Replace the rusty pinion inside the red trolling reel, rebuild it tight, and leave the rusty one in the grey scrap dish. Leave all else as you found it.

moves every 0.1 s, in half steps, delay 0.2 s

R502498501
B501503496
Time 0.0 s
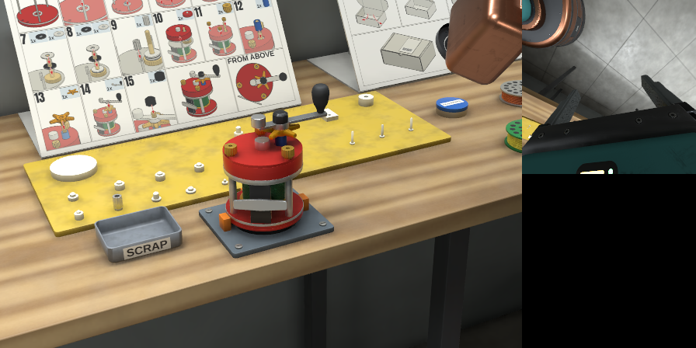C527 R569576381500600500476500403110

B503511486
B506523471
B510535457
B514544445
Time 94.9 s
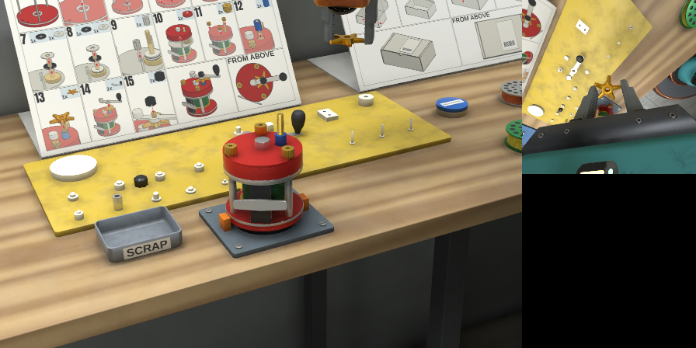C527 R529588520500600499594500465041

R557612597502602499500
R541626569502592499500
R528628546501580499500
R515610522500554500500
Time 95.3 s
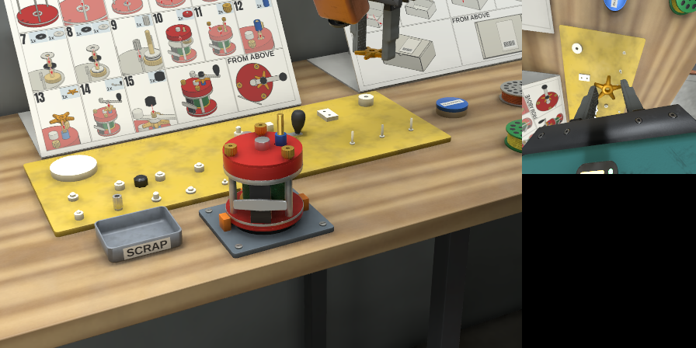C527 R538603537500600500562500422041

R508586510502530501500
R504554502
hold
hold
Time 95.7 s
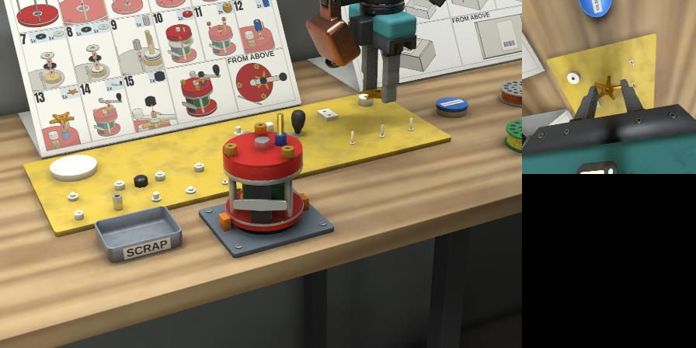C527 R540619540500600500542500409041

hold
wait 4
R499498497
hold
hold
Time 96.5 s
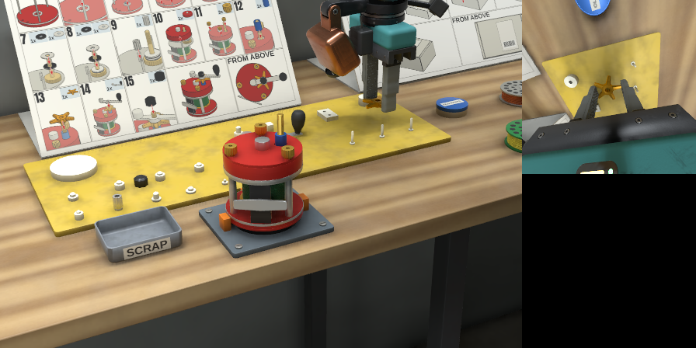C527 R540620540500600500542500409041

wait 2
R501508498
R501518498
R501526498
R501528498
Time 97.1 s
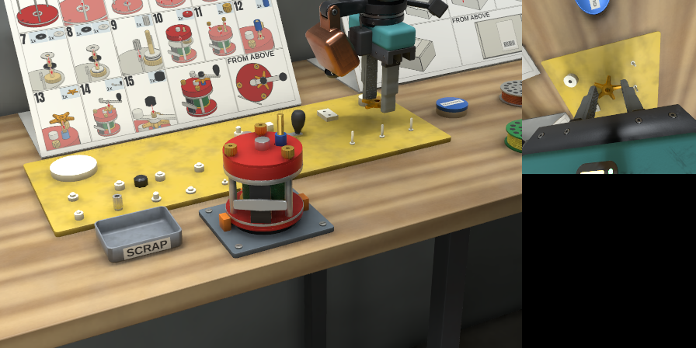C527 R540621540500600500542500409041

R500526500
R500522500
hold
R501506498500500500519
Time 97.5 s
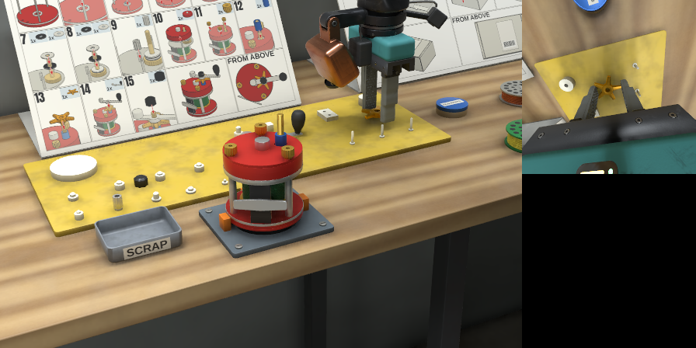C527 R540625540500600500542500409041

hold
hold
hold
hold
